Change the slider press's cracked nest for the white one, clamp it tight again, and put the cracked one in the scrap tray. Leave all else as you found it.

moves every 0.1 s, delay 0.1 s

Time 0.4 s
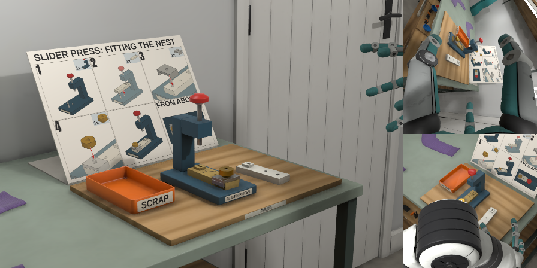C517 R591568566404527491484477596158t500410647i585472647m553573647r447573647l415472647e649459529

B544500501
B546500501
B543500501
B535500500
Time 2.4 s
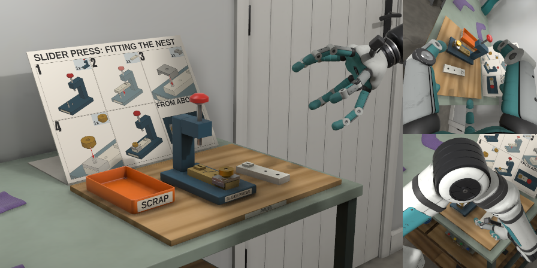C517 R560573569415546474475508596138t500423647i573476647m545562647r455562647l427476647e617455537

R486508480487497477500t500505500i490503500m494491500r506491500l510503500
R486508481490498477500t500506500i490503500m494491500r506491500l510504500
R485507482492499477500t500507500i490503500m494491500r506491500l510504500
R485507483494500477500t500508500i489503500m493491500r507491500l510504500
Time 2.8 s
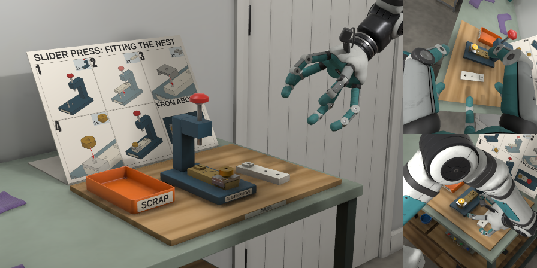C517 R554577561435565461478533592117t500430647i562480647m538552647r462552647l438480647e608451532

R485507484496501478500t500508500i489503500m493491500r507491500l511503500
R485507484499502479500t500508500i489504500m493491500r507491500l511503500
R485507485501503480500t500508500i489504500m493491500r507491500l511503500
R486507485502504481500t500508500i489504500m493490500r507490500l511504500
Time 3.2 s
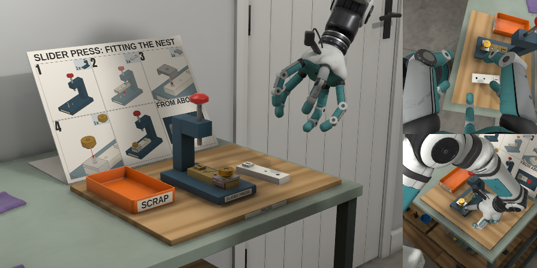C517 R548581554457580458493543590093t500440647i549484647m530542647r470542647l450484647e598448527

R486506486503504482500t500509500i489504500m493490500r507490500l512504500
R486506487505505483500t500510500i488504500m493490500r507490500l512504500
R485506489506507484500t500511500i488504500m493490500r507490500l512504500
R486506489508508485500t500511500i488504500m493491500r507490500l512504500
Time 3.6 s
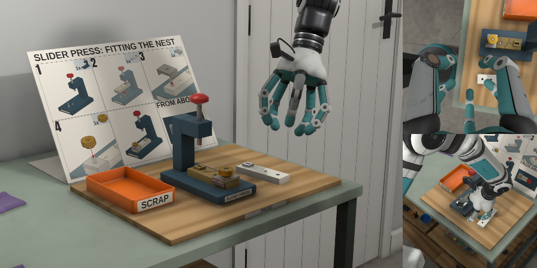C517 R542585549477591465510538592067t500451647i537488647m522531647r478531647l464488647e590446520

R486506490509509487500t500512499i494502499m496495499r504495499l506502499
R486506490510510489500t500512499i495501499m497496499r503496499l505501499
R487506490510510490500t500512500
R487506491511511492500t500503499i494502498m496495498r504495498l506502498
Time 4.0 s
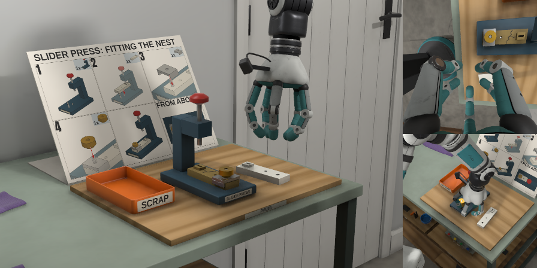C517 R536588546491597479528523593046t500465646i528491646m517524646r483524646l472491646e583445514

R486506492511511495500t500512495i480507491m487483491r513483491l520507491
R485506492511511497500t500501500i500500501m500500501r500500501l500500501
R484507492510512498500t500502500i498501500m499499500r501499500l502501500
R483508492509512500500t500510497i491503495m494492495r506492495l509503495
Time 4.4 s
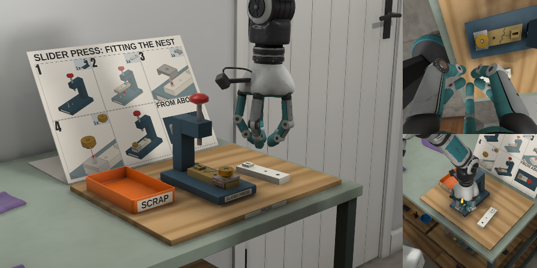C517 R530591543497600495544505589027t500473645i518494643m511516643r489515643l482494643e577445508

R481509493508510502500t500500501i506498502m504505502r496505502l494498502
R479509494507507503500
R478509495505504503500i512496505l488496505
R479509497502500502500
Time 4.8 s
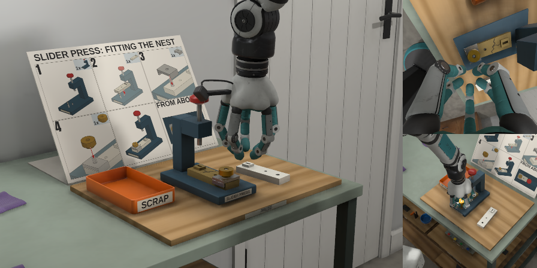C517 R521595541495600507556497583033t500474646i523493645m514520645r486519645l477493645e571447504

R481508498501498501500
R485506499501498501500
R489504499
R494502500500499501500
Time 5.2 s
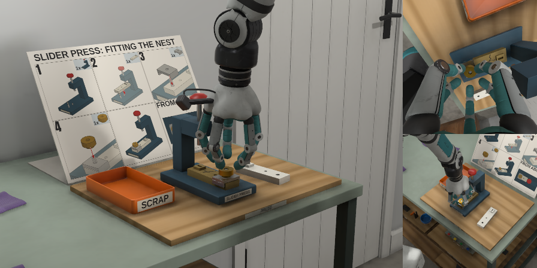C517 R513598540494599509554496584039t500472646i526492646m516522646r484522646l474492646e566451504

hold
hold
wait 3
R502498500
hold
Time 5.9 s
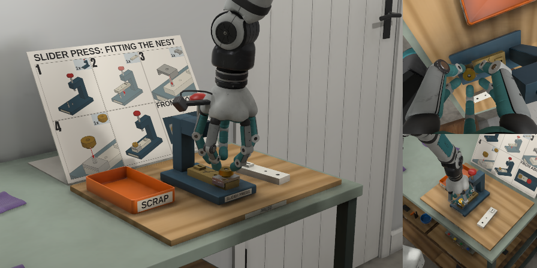C517 R512599540493599508554496584039t500472646i526492646m516522646r484522646l474492646e565452504

hold
hold
R502504501
R504509502
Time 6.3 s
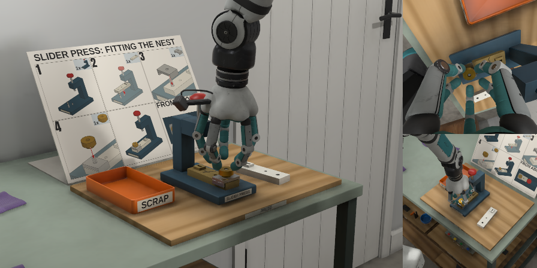C517 R512599540493599509554496584039t500472646i526492646m516522646r484522646l474492646e565452504

R503511502500499501500
R502510501t500501500i499500500m499499500r501499500l501500500
R501506500498500499500t500504500i496501500m497496500r503496500l504501500
R500502500497500497500
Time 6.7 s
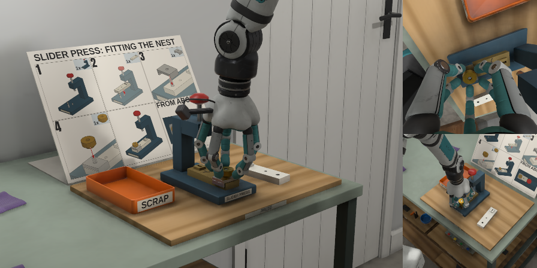C517 R513603541493599508553497585038t500473646i526492646m516522647r484522647l474492646e564455506

R500500501496500497500t500504500i495502500m497496500r503496500l504502500
R501500500496500497500t500504500i495502500m497496500r503496500l505502500
R501500501496500497500t500504500i495502500
R501500500497500497500t500501500i499500499m499499499r501499499l501500499
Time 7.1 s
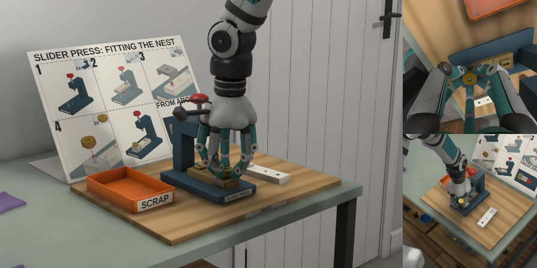C517 R513604541497600502553499585027t500478646i521493647m513518647r488517647l479493647e563457507

R501500500498500498500t500504498i492502496m495493496r504494496l507502496
R501500500499496499500t500510494i485505491m491487491r509487491l516505491
R501500500500478500500t500513493i481506489m488484489r511484489l519506489
R501499500500458500500t500511494i483505490m490486490r510487491l517505490
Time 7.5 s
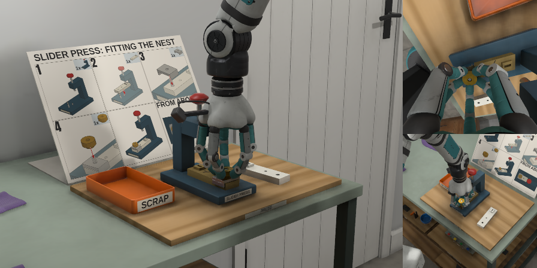C517 R513604541500600500548500588023t500480645i520494646m511516646r489515645l481494646e562458508

R501498500500448500500t500511494i482504490m490485490r511487491l517506490
R501499500500446500500t500514492i478505487m488482487r513485488l520507487
R501498500500446500500t500516491i476505485m486480486r515483486l523507486
R502498499500446500500
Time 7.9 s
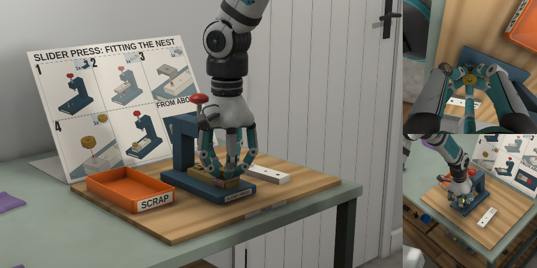C517 R513604541500600500475500597022t500480645i519495645m511515645r489514645l481494645e562458508

R502498499500446500500m486481485
R502498500500446500500
R502498500500446500500
R502498500500446500500
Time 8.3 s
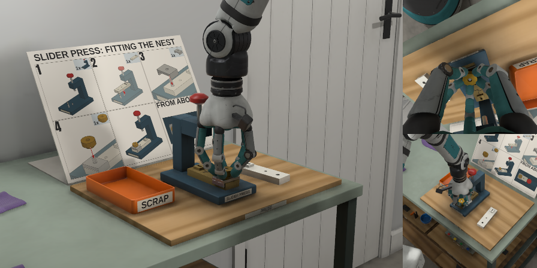C517 R512604541500600500414500550022t500480645i519495645m511515645r489514645l481495645e562458508

R502498500500446499500
R502498500500446499500
R502498500500446500500
R502498500500446500500
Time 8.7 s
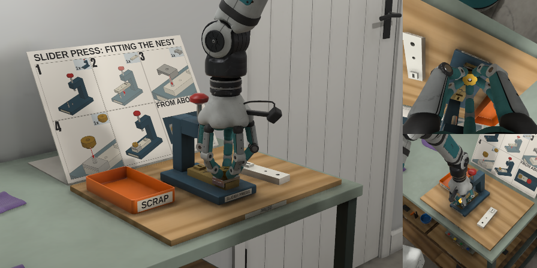C517 R512604541501600500404501474022t500480645i519495645m511516645r489514645l481495645e562458508

R502498500500446500500
R502498500500446500500i476504485r516483486l523505486
R502498501500446500500
R502498501500446500500
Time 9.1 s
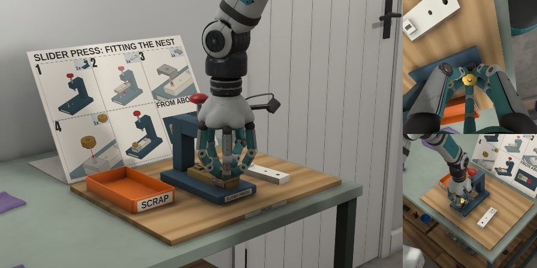C517 R512604541500600500451500413022t500480645i519495645m511515645r489514645l481495645e562458508

R502498501500446500500
R502498501500446500500
R502498501501450501500t500512494i481503490m490485490r512487491l518504490
R502498501502468502500t500504498i493501497m496495497r504496497l506502497
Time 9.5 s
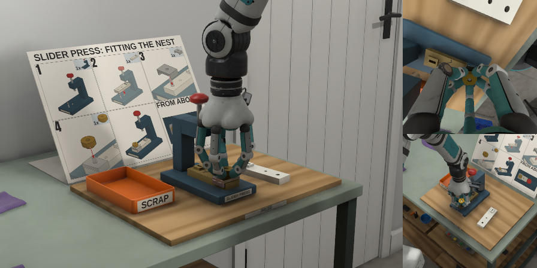C517 R513604541500600500528500404022t500480645i519495645m511515645r489514645l481494645e562458508

R502498501503488503500t500499500i501500500m500501500r500501500l499500500
R502498500504498503500
R501498500504500503500m501500500r500501500
R501498500504500503500t500500499i501499499m501500499l500500499
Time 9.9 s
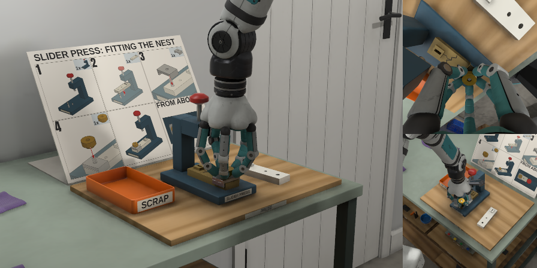C517 R513604541496600505546506411026t500478646i521495646m511517646r487516646l479494646e562457507

R502498501504500503500t500497499i503499499m502502499r499502499l498499499
R502499500t500495499i504498499m503503499r499503499l497499499
Rt500496500i503499500r499503499l497498499
R501499500500501501500t500499501i502499501m502502501l498499500
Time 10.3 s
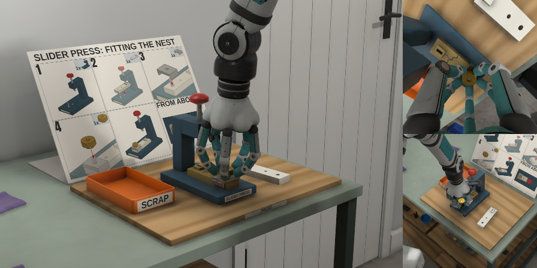C517 R513604541493599509546511412031t500475645i523494645m513519645r486518645l477493645e563455506

Rt500499501i502499501m502502501r498503501l498499501
Rt500499501
R501499500500503500500t500498501i502499501m502502501r498503501
R501499500498521502500i501499501r499502501l499499501
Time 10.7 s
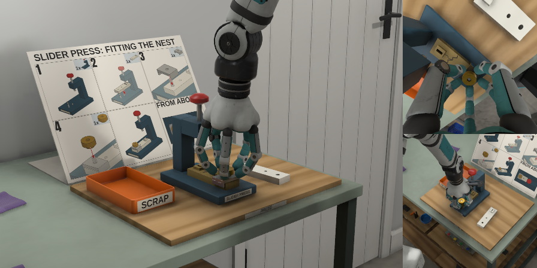C517 R513604541493599509544511411036t500474646i525493646m515521646r484521646l474492646e563455506

R501499500497541504500i501499501
R501499501496551505500
R500499500496553505500
R501500500496553504500
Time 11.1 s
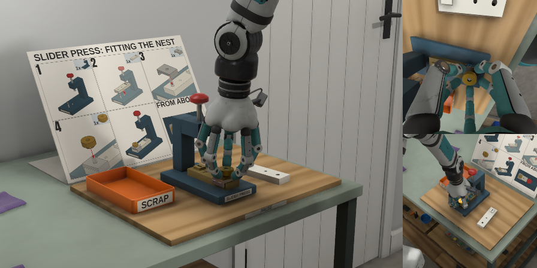C517 R513603541492599509487508401039t500473646i526492647m516522646r484522646l474491647e563455506

R501500500496552504500
R501499500496552505500
R501499500496553505500
R501499500496553505500
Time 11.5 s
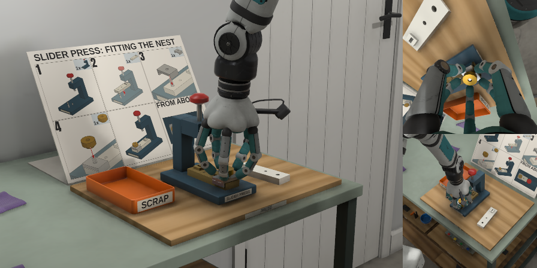C517 R513604541493599509421500438039t500473646i526492647m516522646r484523646l474491647e563455506

R501499500496553504500
R501499500496553504500
R501499500496553505500
R501499500497552505500
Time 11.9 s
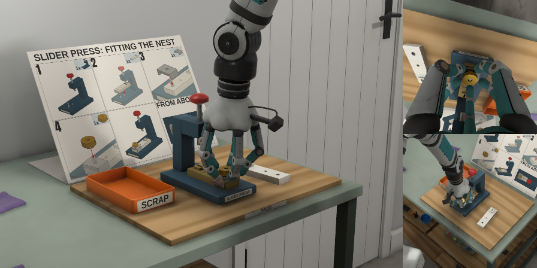C517 R513604541493599509401492512039t500473646i526492647m516522646r484523646l474491647e563455506

R501499500496552505500
R501499500496553505500
R501499501496553504500
R501499500496553504500
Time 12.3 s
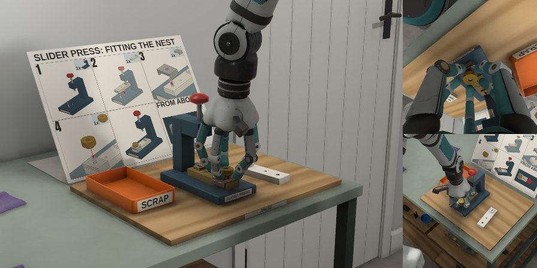C517 R513604541493599509439489578039t500473646i526492647m516522646r484523646l474491647e563455506

R501500500496553505500
R501500500496552505500
R501499500496552505500
R501499500497553505500
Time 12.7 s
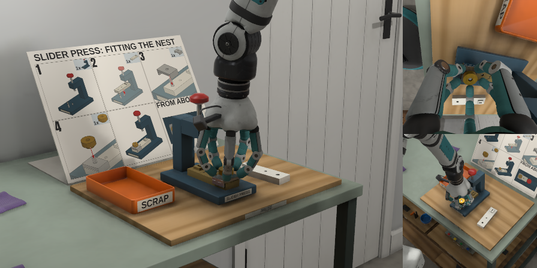C517 R513604541493599508511492599039t500473646i526492647m516522646r484523646l474491647e563455506

R501499500497553505500
R501499500496553505500
R501499500496549504500t500501500i498500500m499499500r501499500l502501500
R501499500496531502500t500505500i495501500m497497500r503496500l505502500
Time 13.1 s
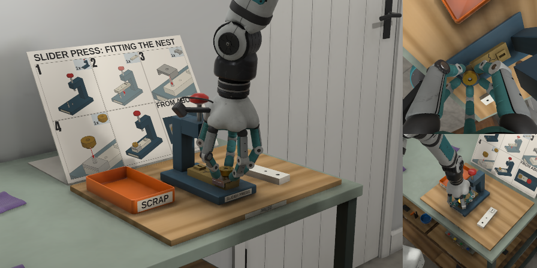C517 R513604541493599509578500563039t500473646i526492647m516522646r484523646l474491647e563455506

R500499500497511499500
R500499500497501498500t500505500i495502500m497496500r503496500l505502500
R500500500497499498500t500505500i495502500m498496500r503496500l505502500
R501500500497500498500m498496500r503496500l504501500
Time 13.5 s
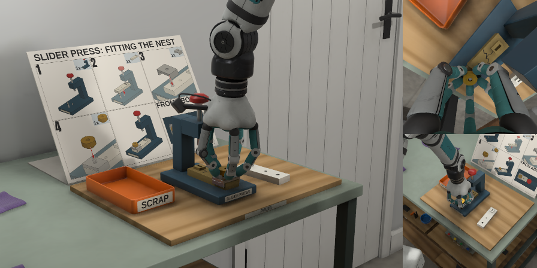C517 R513604540496600505588502548029t500478646i522493647m513519646r486519647l479493647e563456506

R501499500497496497500t500501499i496501498m499498499r502498499l504501498
R501499500499478497500t500506496i488504493m494492494r506491494l511503493
R501500500500459498500t500511494i483505490m490487491r509487491l516505490
R501499500501449499500t500511494i483505490r510488491
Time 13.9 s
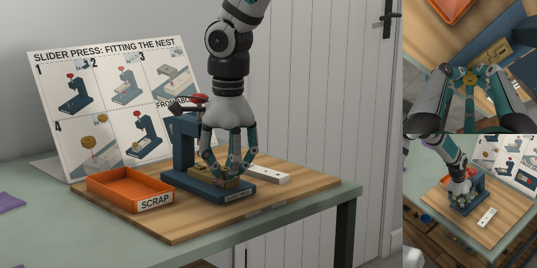C517 R513604541499600502576500565024t500480646i520494646m512517645r488516646l481494646e562457507

R501498500501447500500t500512493i480505488m490485490r512486489l518506489
R501498500501446499500t500514492i477506486m489483488r514484487l521507487
R501498500501447499500t500515491i475506484m487481486r515482485l523508485
R501498500501447499500
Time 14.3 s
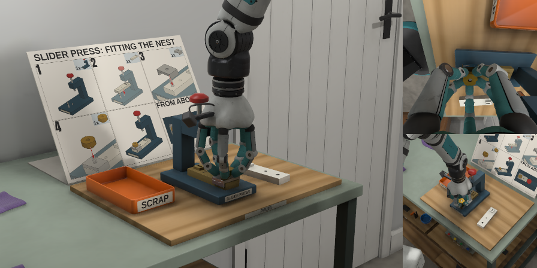C517 R513604541499600502508498600022t500481645i519495646m511516645r488515645l482494645e562457507

R501498500501447499500l523507485
R501498500501447499500r515482485
R501498500501447499500
R501498500501447499500
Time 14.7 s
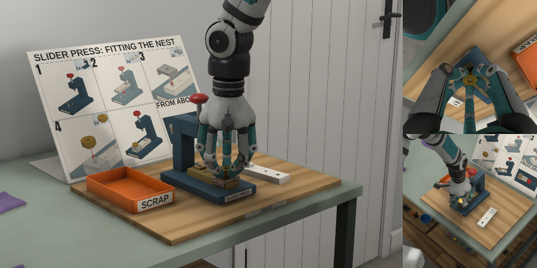C517 R513604541498600502436497577022t500482645i519495645m511516645r488515645l482495645e562457507

R501498500501446499500
R501498500501446499500
R501498500501447499500
R501498500502447499500i475505485r516482485
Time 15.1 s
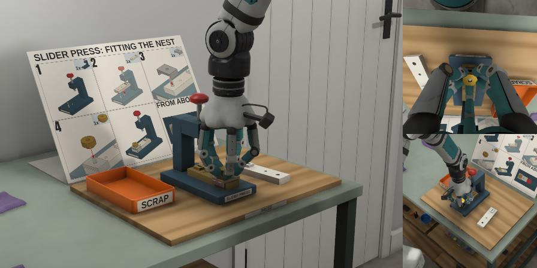C517 R513604541498600502400498509022t500482645i519495645m511516645r488515645l481495645e562457507

R501498499502447499500
R501498499501447499500
R501498500501447499500
R501498500501447499500
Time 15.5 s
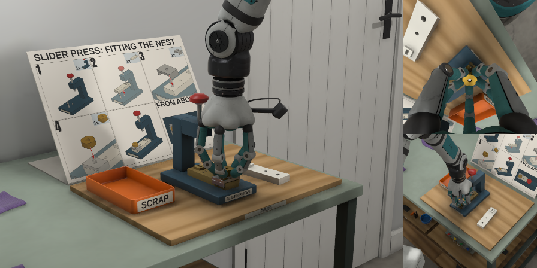C517 R513604541498600502423500436022t500481645i519494645m511516645r488515645l481495646e562457507

R501498499501447499500
R501498499501447500500i476505485m488482487r517483485l524506485
R501498500501447500500
R501498500501447499500
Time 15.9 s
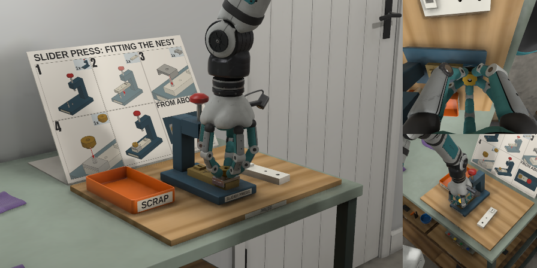C517 R513604541498600502490501401022t500481645i519494645m511515645r488515645l481494646e562457507

R501498500502450499500t500512493i481504489m491487491r513487489l518505489
R501498499502468501500t500504498i493501497m497495497r504495497l507502497
R501498499502488503500t500499500i500501500m500501500r499500500l499500500
R501498499503498503500i500500499r499501500
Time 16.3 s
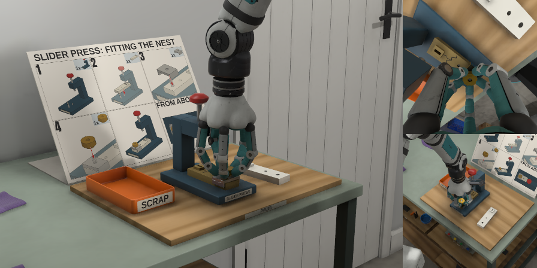C517 R513604541497600503546504411023t500480645i520493646m512515645r488515645l481494646e562457507

R501498499503500503500i500500499m500501500
R501498499503501503500t500500499i500500499r500501499l500500499
R502499500503501502500t500498500i501499500m501502500r499502500l497499500
R502499500502500501500t500496499i503499499m502503499r498503500l496498499
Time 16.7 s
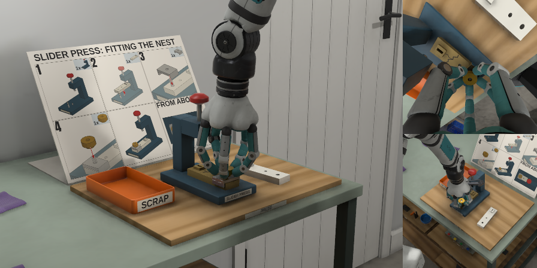C517 R513603540493600507546509411026t500478645i522493646m513517645r487517645l479494646e563455506

R501499500i503499500l496498500
Rt500497500i503499500m502503500r498503500l497499500
Rt500498501m502503502r498503501l497499501
R501499500500504501500t500498501i502499501
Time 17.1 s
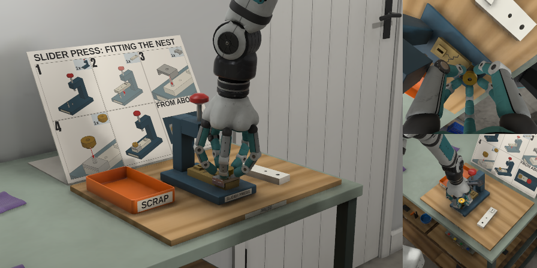C517 R513603540493599508546511412034t500474645i525492646m515520644r485520645l476492646e563455506

R501499500498521502500t500498501r499502501
R501499500497539504500
R501500500496549504500m500501500
R501499500496552504500r500501500
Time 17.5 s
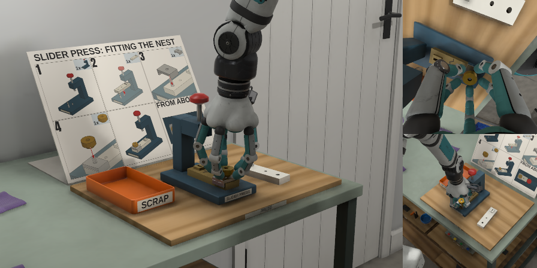C517 R513603540492599508509509401038t500472646i526491646m516522646r484522646l474492646e563455506

R501499500496553504500
R501499500497552505500
R501499500497552505500
R501499500496553505500
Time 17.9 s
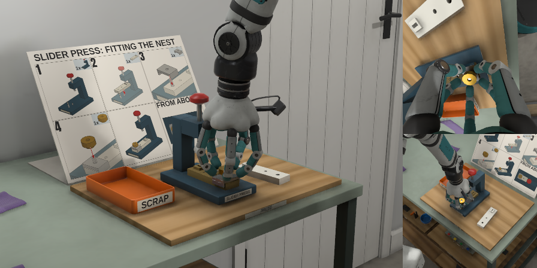C517 R513603540493599509437502423039t500472646i526491646m516523646r484522646l474492646e563455506

R501499500496553505500
R501499500496553504500
R501499500496553504500
R501500500496553505500
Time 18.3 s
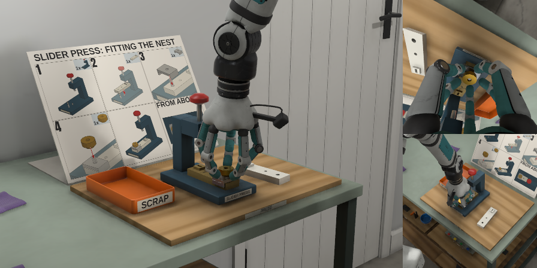C517 R513603540493599509401494490039t500472646i526491646m516523646r484522646l474492646e563455505

R501500500496552505500
R501499500496552505500
R501499501496553505500
R501499500496553505500
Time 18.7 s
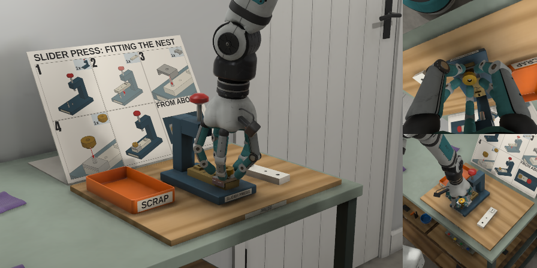C517 R513603540493599509423489562039t500472646i526491646m516523646r484522646l474492646e563455505

R501499500496553504500
R501499500496553504500
R501499500496552505500
R501499500496552505500
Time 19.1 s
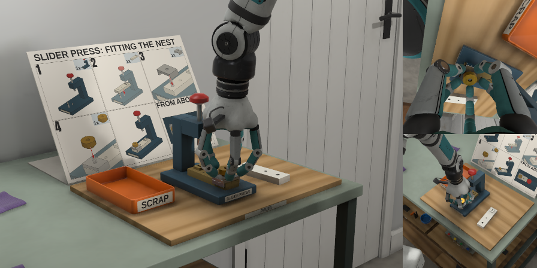C517 R513603540494599509490491599039t500472646i526491646m516523646r484522646l474492646e563455505

R501499500496553505500
R501499500496553505500
R502499500496553504500
R501499500496550504500i499500500m500499500l501500500
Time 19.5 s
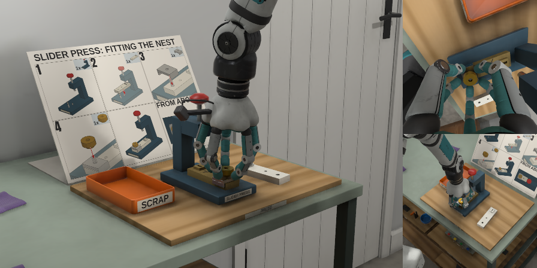C517 R513603540493599508563498578039t500472646i526491646m516523646r484522646l474492646e563455506

R501499500497533502500t500504500i496502500m498497500r502497500l504501500
R501499501497513499500
R501500501497503498500t500504500i496502500m498497500r502497500l504501500
R501500500497500498500t500504500i495501500m498496500r503496500l504501500
